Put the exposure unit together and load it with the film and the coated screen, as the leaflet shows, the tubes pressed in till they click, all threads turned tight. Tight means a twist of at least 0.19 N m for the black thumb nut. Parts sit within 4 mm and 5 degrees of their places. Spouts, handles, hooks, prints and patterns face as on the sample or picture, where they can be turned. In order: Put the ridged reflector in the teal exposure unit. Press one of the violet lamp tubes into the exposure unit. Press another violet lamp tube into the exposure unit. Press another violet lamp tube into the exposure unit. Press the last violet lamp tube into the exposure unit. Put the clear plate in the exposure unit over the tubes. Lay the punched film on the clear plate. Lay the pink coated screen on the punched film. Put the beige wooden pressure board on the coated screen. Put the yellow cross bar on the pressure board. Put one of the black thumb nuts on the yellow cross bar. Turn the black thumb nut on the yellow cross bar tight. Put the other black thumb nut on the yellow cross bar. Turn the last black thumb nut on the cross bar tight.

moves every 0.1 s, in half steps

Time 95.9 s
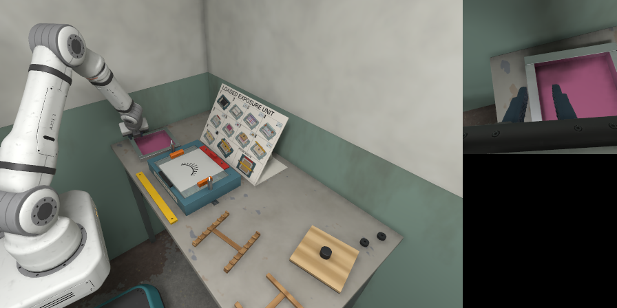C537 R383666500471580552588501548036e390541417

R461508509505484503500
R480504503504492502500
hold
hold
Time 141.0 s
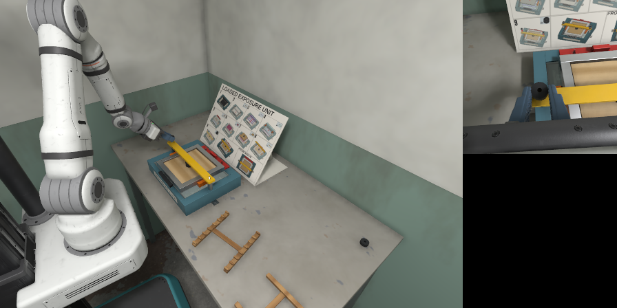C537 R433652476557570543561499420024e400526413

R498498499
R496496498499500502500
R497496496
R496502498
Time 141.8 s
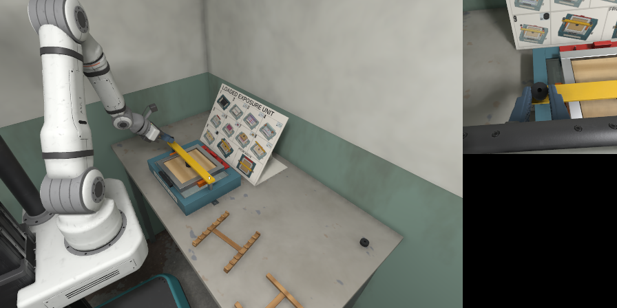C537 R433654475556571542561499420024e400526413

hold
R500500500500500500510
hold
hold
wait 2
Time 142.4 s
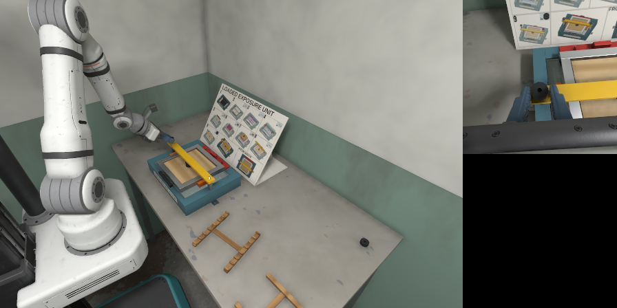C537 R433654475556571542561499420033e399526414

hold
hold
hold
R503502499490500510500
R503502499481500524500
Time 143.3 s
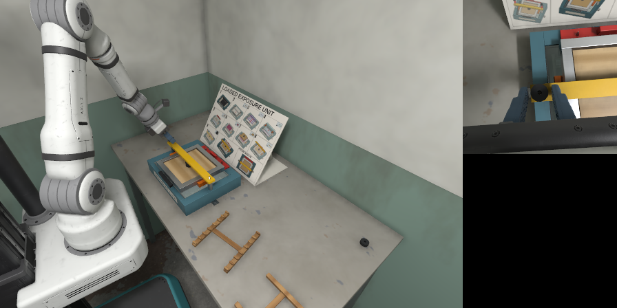C537 R433654476535590526560499420034e405524409

R500502500480500525500
R500502500479500527500
R498504499478500529500
R498504499478500529500
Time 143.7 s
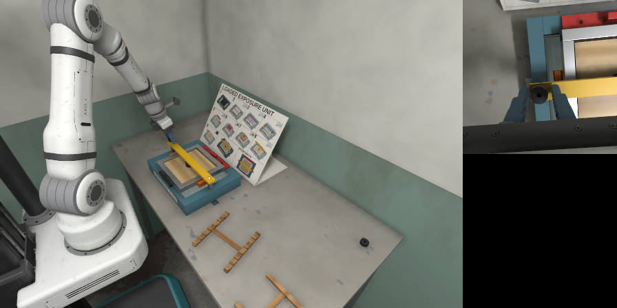C537 R433655476517598512560500420034e410525410

R496504498478498529500
R496502498478498529500
R496502498484500521500
hold
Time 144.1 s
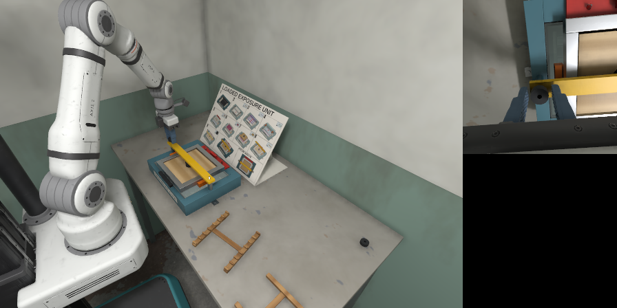C537 R432655476500600500561500420034e415528414

hold
R498498499500500500466
hold
hold
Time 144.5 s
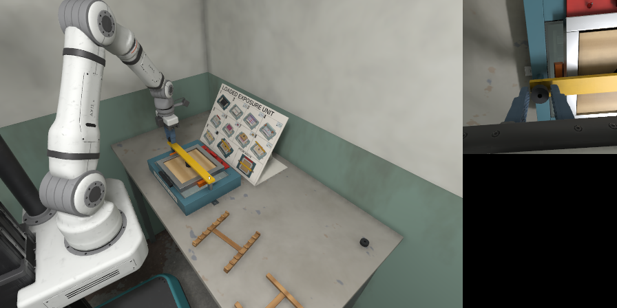C537 R432655476500600500561500420027e415528415

R500500500
hold
hold
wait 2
R500500500500542500500
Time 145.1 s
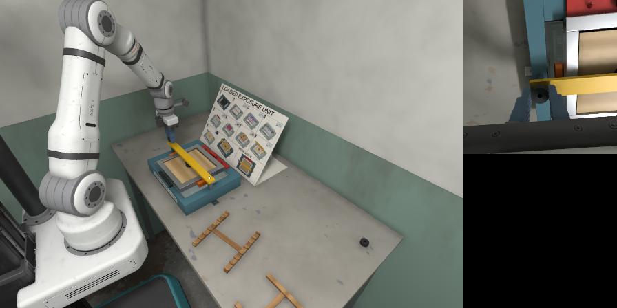C537 R432655476500600500558500419024e415528415

R500500500500586500500
R500500500500606500500
R500500500500608500500
R500500500500608500500
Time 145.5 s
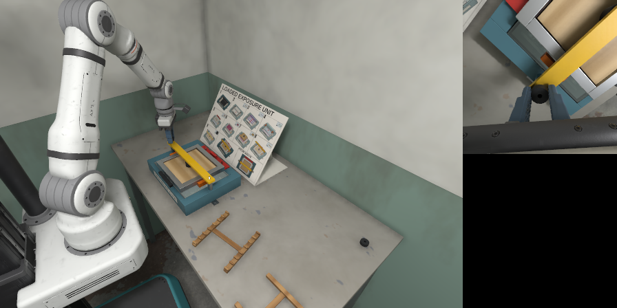C537 R432655476500600500486499401024e415528415

R500500500500606500500
R500500500500606500500
R500500500500608500500
R500500500500608500500
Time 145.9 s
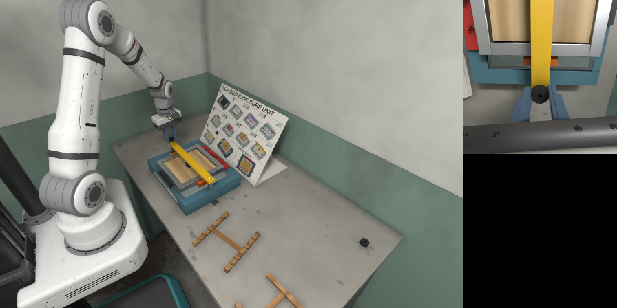C537 R432655475500600500421499439024e415528415

R500500500500608500500
R500500500500608500500
R500500500500608500500
R500500500500608500500
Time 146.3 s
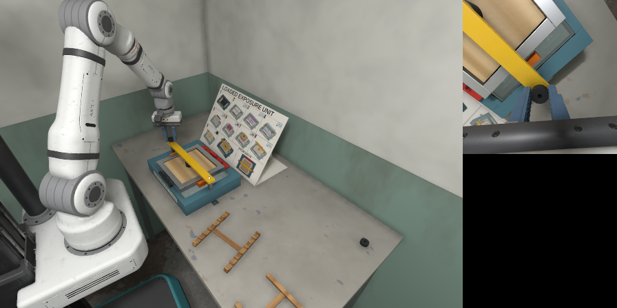C537 R432655475500600499401500512024e415528415

R500500500500606500500
R502500501500606500500
R502500501500608500500
R502500501500608500500
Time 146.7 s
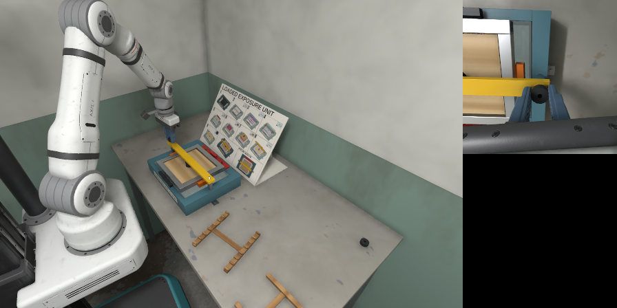C537 R432655476499600499438500578024e415528415

R502500501500608500500
R502500501500608500500
R502500501500608500500
R502500501500608500500
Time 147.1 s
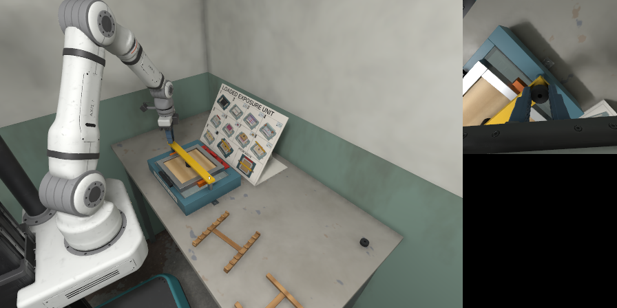C537 R432655476499600499511501599024e415528415

R502500501500606500500
R502500501500606500500
R502500501500608500500
R502500501500608500500
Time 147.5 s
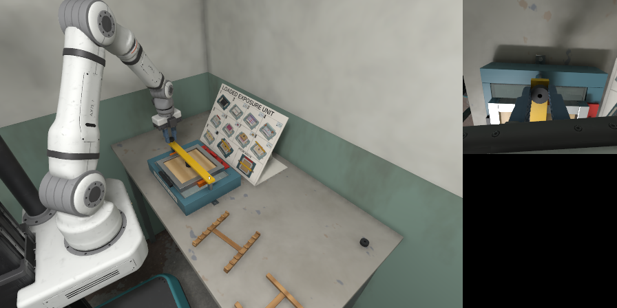C537 R432655476499600500578501563024e415528415

R500500500500608500500
R500500500500608500500
R500500500500600500510
R500500500500564500507
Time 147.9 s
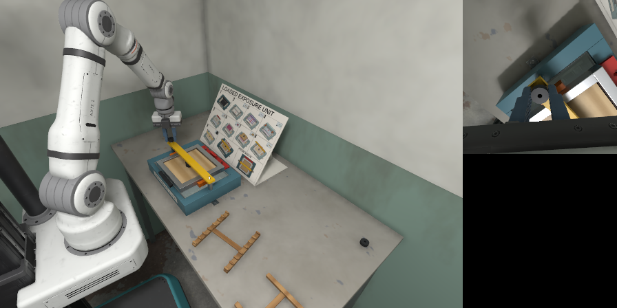C537 R432655476500600500600500496024e415528415

hold
R500500500500504500500
hold
hold
R500500500500456500500
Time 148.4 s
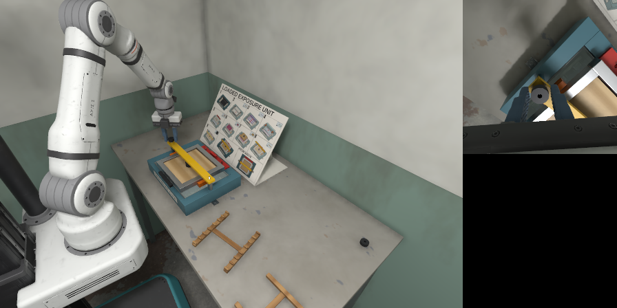C537 R432655476500600500600500491031e415528415

R500500500500410500500
R500500500500390500500
R500500500500390500500
R500500500500390500500
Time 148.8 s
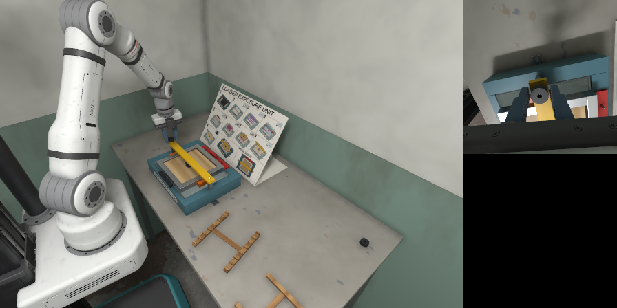C537 R432655476500600500582501558031e415528415

R500498500500390500500
R500498500500390500500
R500500500500390500500
R500500500500390500500
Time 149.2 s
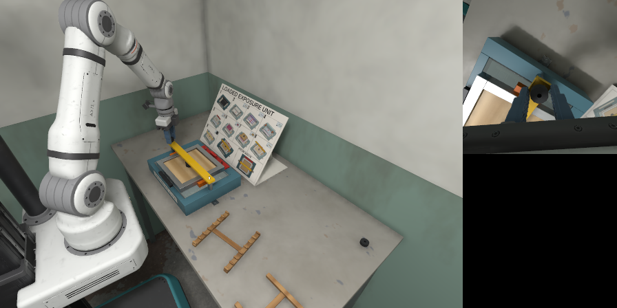C537 R432655476500600500515500599031e415528415

R500500500500390500500
R500500500500390500500
R501500498500390500500
R500500500500390500500
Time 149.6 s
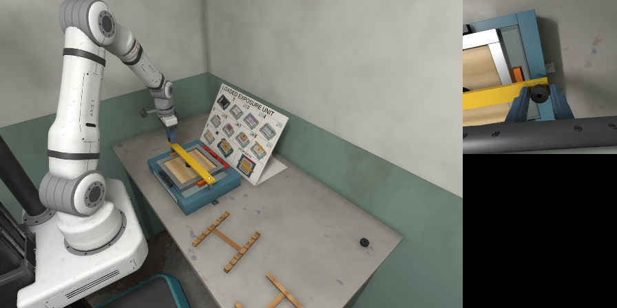C537 R432655476500600500440500580031e415528415

R500498500500390500500
R500500500500388500500
R500500500500388500500
R500500500500390500500
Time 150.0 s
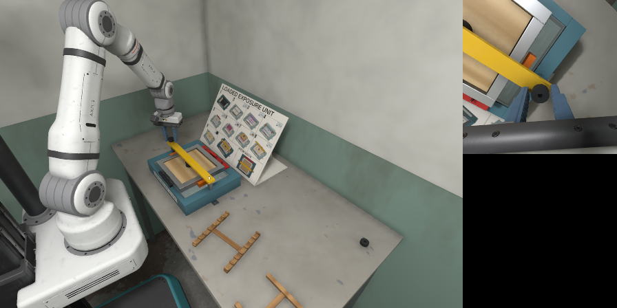C537 R432655476499600500401499512031e415528415

R498498499500390500500
R498500499500390500500
R500500500500390500500
R500500500501390498500
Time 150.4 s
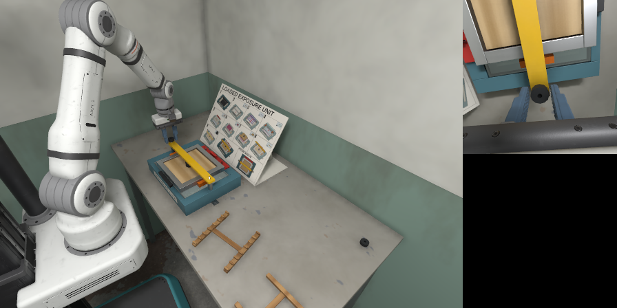C537 R432655476499600499422499437031e415528415

R500500500501390498500
R500498500500390500500
R500500500500390500500
R501500498500390500500
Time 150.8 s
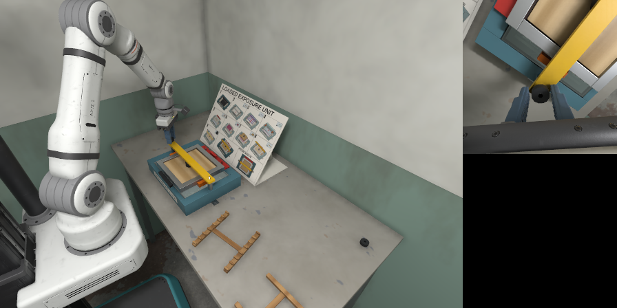C537 R432655476499600500491500400031e415528415

R501500498500396500500
R500498500500434500500
R500500500500474500500
hold
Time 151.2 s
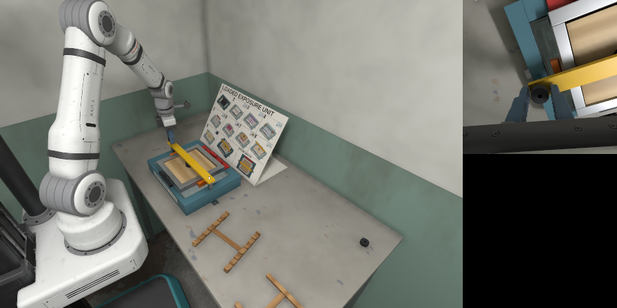C537 R432655476499600499539500408031e415528415

R500500500500500500469
hold
hold
hold
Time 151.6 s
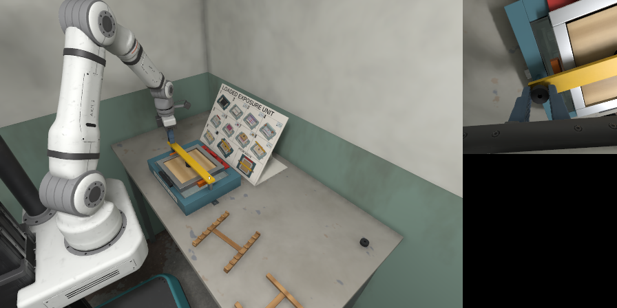C537 R432655476499600499539500408024e415528415

hold
hold
R500500500500546500500
R500500500500590500500
R500500500500610500500
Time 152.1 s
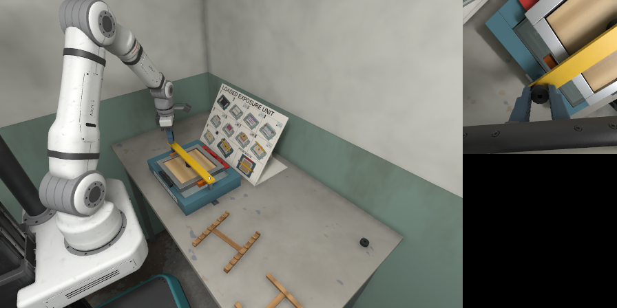C537 R432655476499600499499499400024e415528415

R500500500500610500500
R500500500500610500500
R499500502500610500500
R499500502500610500500
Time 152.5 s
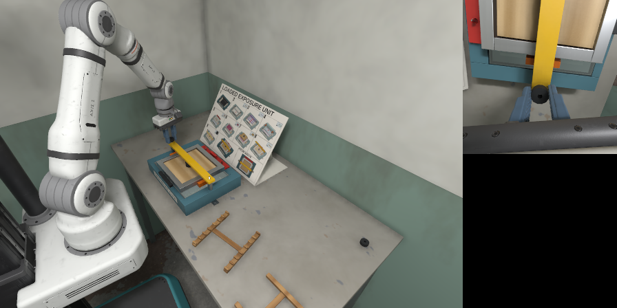C537 R432655475499600499428499431024e415528415

R499500502500610500500
R499500502500610500500
R499500502500612500500
R499500502500612500500
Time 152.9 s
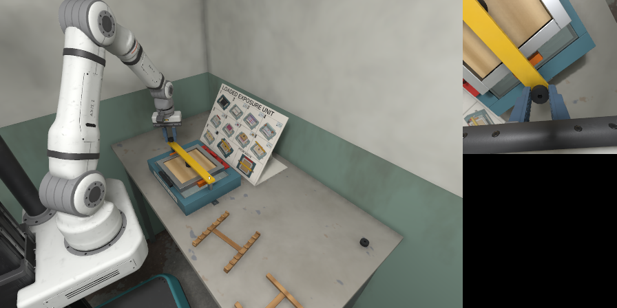C537 R432655475499600500400499504024e415528415

R501500503500610500500
R501500503500610500500
R501500503500610500500
R502500501500610500500
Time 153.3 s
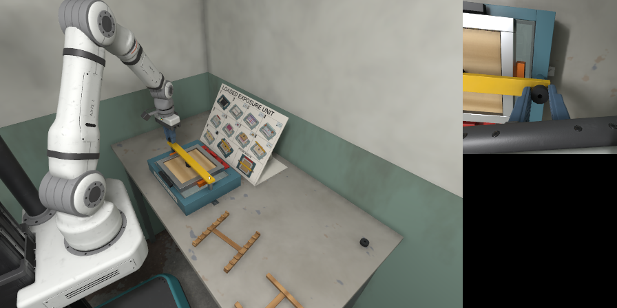C537 R432655475499600500433500574024e415528415

R502500501500610500500
R502500501500612500500
R502500501500612500500
R502500501500610500500
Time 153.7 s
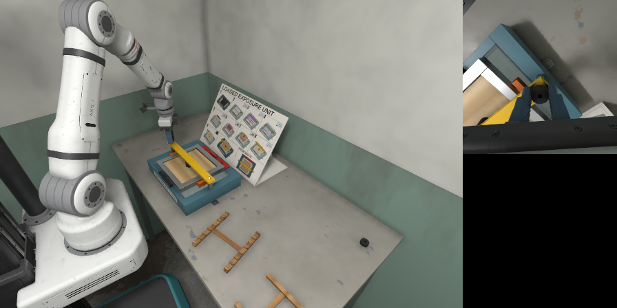C537 R432655476500600500507500600024e415528415

R502500501500610500500
R502500501500610500500
R502500501500610500500
R502500501500612500500
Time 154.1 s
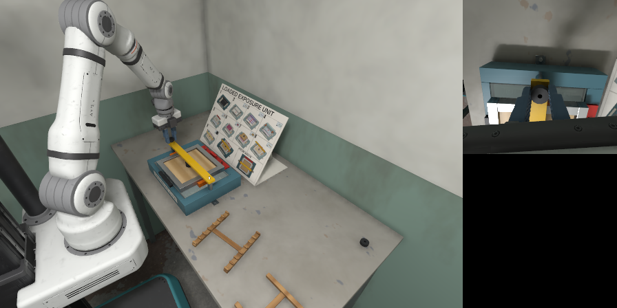C537 R432655476500600500576500565024e415528415

R502500501500612500500
R500500500500610500500
R500500500500602500510
R500500500500566500507
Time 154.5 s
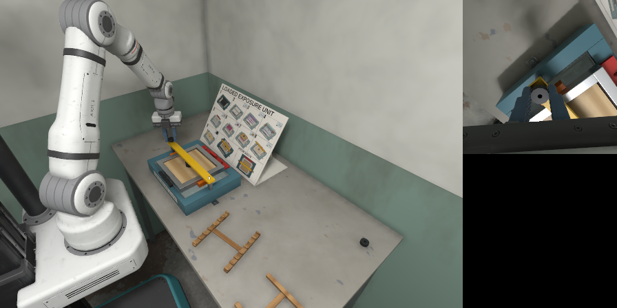C537 R432655476500600499600500495024e415528415

R500500500500526500500
hold
hold
hold
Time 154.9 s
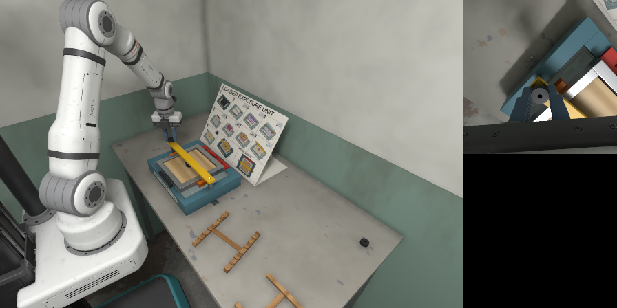C537 R432655476500600499600500490029e415529415

hold
hold
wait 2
R500498500500456500500
R500498500500412500500
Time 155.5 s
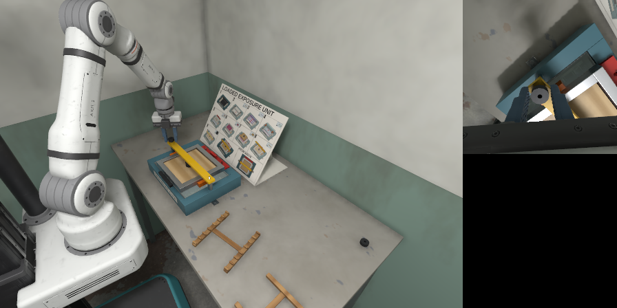C537 R432655476500600499599500511031e415528415

R500500500500392500500
R501500498500390500500
R501500498500390500500
R500500500500390500500
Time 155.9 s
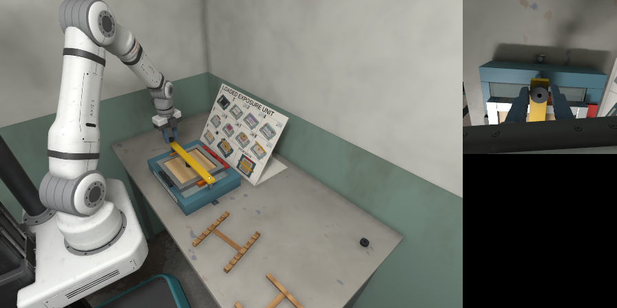C537 R432655476500600500562500579031e415528415

R500500500500390500500
R500500500500390500500
R500500500500390500500
R500500500500388500500
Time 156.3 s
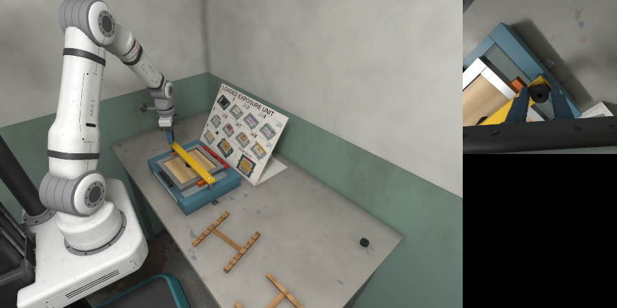C537 R432656476500600500487500599031e415528415

R500500500500388500500
R500498500500390500500
R500498500500390500500
R500500500500390500500
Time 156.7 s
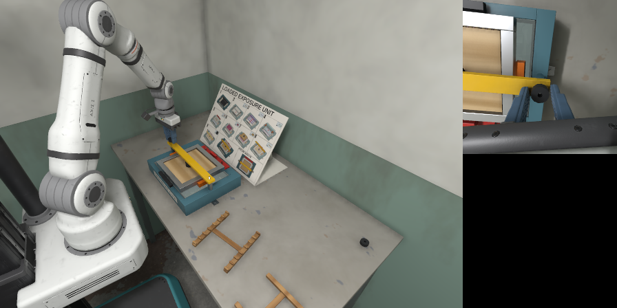C537 R432655476499600500419499559031e415528415

R500500500500390500500
R500500500500390500500
R498500499500390500500
R498500499501390498500
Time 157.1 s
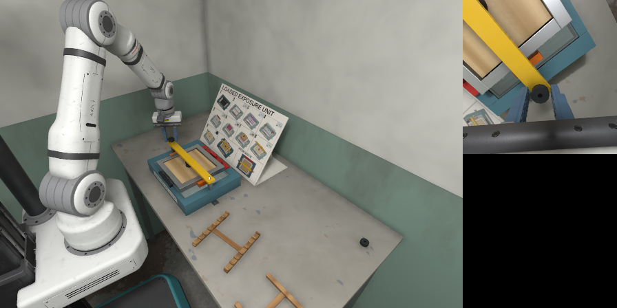C537 R432656476499600500401499484031e415528415

R500500500501390498500
R500498500500390500500
R500500500500390500500
R500500500500390500500
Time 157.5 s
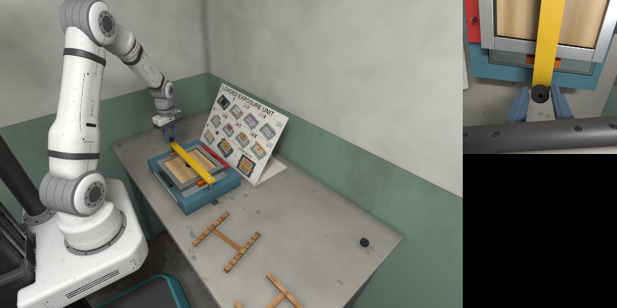C537 R432656476499600500443499418031e415528415

R500500500500390500500
R500500500501390498500
R500500500501390498500
R500498500500396500500
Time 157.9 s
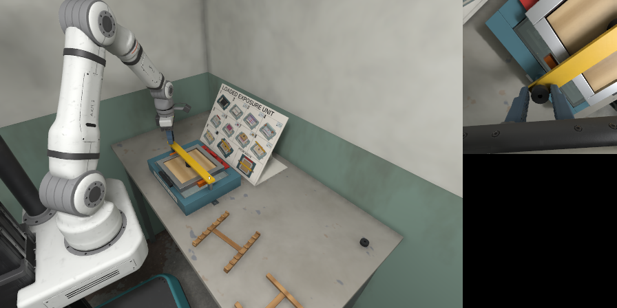C537 R432655476499600500519500402031e415528415

R500498500500434500500
R500500500500474500500
hold
R500500500500500500469
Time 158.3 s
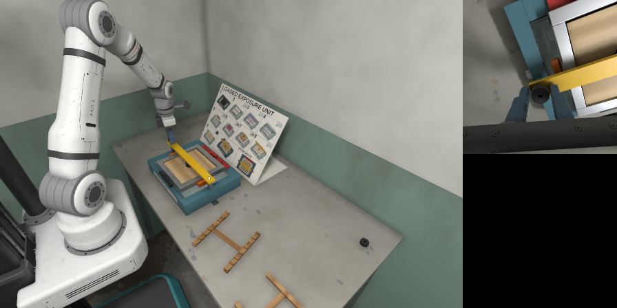C537 R432655476499600500538500408031e415528415

hold
hold
hold
hold
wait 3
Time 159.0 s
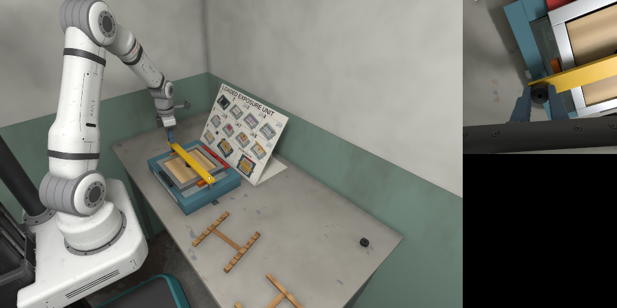C537 R432655476499600499538500408023e415528415

R500500500500544500500
R500500500500590500500
R500500500500610500500
R500500500500610500500
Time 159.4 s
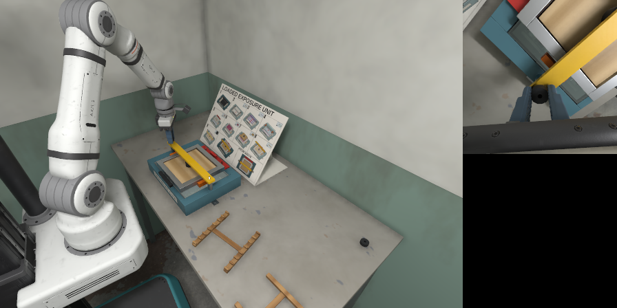C537 R432655476499600500488499401023e415528415

R500500500500610500500
R499500502500610500500
R499500502500610500500
R499500502500610500500
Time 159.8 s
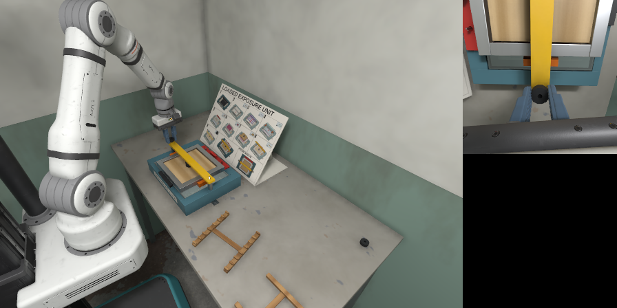C537 R432656475499600500421499439023e415528415

R499500502500610500500
R499500502500610500500
R499500502500610500500
R501500503500610500500
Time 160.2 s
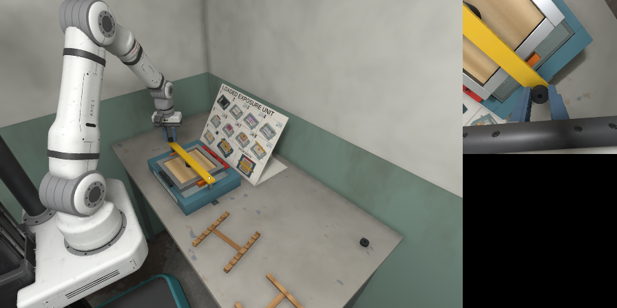C537 R432656475500600500401500514023e415528415

R501500503500612500500
R501500503500612500500
R502500501500610500500
R502500501500610500500
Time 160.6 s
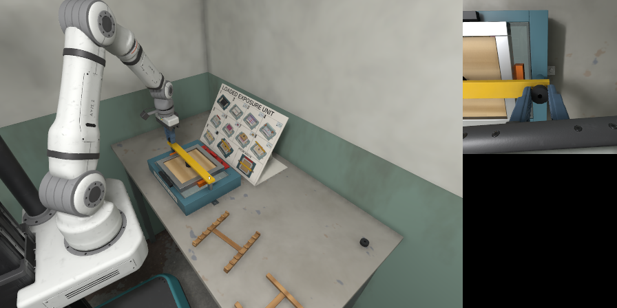C537 R432656475500600500441500581023e415528415

R502500501500610500500
R502500501500610500500
R502500501500610500500
R502500501500610500500
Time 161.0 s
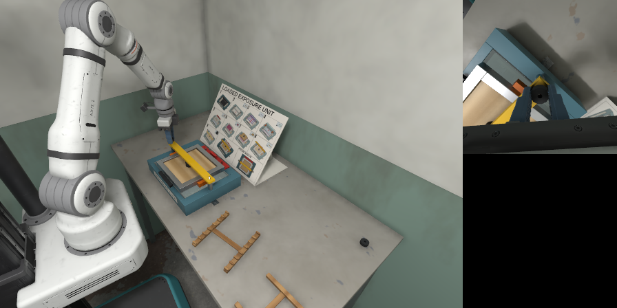C537 R432656476500600500517501599023e415529415

R502500501500610500500
R502500501500610500500
R502500501500612500500
R502500501500612500500
